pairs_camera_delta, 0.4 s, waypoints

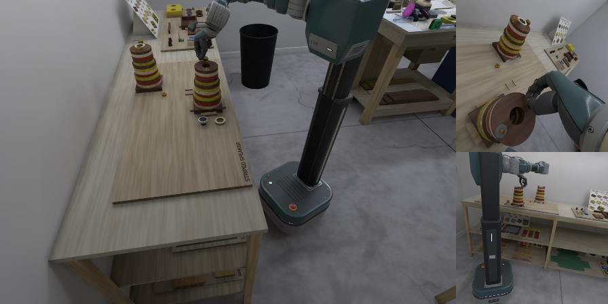R -109 -409 1090, 0 70 72, -59 -58 56, 0, tips 24 49 119, 23 57 124, 6 58 123, -10 43 56, -22 42 51. Base. Camera 1584, -1 -70 -71

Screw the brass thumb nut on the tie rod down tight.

position x=-6 y=+3 z=-2 rotation rx=+0.1 ry=+0.1 rz=-0.5 grip=+2 thumb thumb_x=-8 thumb_y=-10 thumb_z=+5 index index_x=-1 index_y=-2 index_z=+0 middle middle_x=+0 middle_y=-1 middle_z=+1 ring ring_x=+0 ring_y=+0 ring_z=+1 little little_x=+1 little_y=-1 little_z=+1 | base forward=+0 left=+0 turn_left=+0.0
